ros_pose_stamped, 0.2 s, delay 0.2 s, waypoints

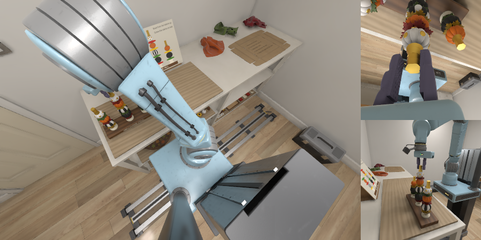R 474 187 283, 0 0 -100, 59 -81 0, 24. Camera -8 147 700, 37 -27 -89, -58 -81 0
pose: {position: {x: 0.4739, y: 0.1875, z: 0.2833}, orientation: {x: -0.951, y: -0.309, z: 0.000, w: 0.001}}
gripper: {position: 0.0244}

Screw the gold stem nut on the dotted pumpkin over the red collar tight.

pose: {position: {x: 0.4812, y: 0.1923, z: 0.2831}, orientation: {x: -0.754, y: -0.657, z: 0.000, w: 0.001}}
gripper: {position: 0.0269}
